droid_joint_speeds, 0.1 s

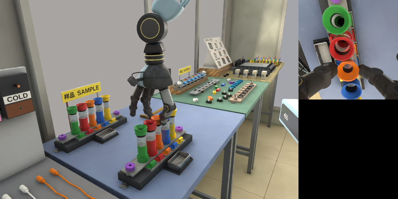R joints -3 18 -1 123 0 40 37, 579 16 155, -1 0 -100, 81 -58 0, 33, tips 0 -30 175, 30 94 176, 0 26 178, -30 94 176. Torso joints 505. Base. Camera 428 648 426, 25 -92 -31, -97 -25 -4

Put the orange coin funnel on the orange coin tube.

[0.00, 0.00, 0.00, 0.00, 0.00, 0.00, 0.00, 0.76, 0.000, -0.011, 0.000, 0.000, 0.019, -0.009, 0.000, 0.017, 0.003, 0.000, 0.019, -0.009, 0.000, 0.000, 0.000, 0.00]
